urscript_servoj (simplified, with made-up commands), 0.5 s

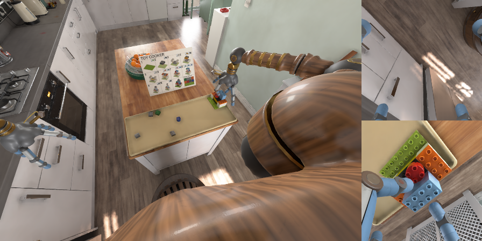R joints 83 89 -106 101 -94 75 -70, 565 -593 102, 0 0 -100, -3 -100 0, 44, tips 0 -32 177, 126 0 172, 0 31 178, -126 0 172. L joints 75 106 -112 110 98 -64 120, 579 502 163, 0 0 -100, 0 -100 0, 195, tips 0 110 179, 110 0 179, 0 -110 179, -110 0 179. Torso joints 437. Camera 98 -29 767, 48 -22 -85, -42 -91 0
right: servoj([1.4525, 1.5605, -1.8471, 1.7669, -1.6356, 1.3027, -1.2143])
right: rq_move(198)
right: set_thumb([0.000, -0.032, 0.177])
right: set_index([0.126, 0.000, 0.172])
right: set_middle([0.000, 0.031, 0.178])
right: set_ring([-0.126, 0.000, 0.172])
left: servoj([1.3108, 1.8454, -1.9586, 1.9132, 1.7177, -1.1212, 2.0861])
left: rq_move(0)
left: set_thumb([0.000, 0.110, 0.179])
left: set_index([0.110, 0.000, 0.179])
left: set_middle([0.000, -0.110, 0.179])
left: set_ring([-0.110, 0.000, 0.179])
set_torso([0.437])

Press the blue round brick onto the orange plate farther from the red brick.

right: servoj([1.4545, 1.5708, -1.8384, 1.7743, -1.6251, 1.3094, -1.2119])
right: rq_move(189)
right: set_thumb([0.000, -0.035, 0.179])
right: set_index([0.145, 0.000, 0.158])
right: set_middle([0.000, 0.035, 0.179])
right: set_ring([-0.146, 0.000, 0.157])
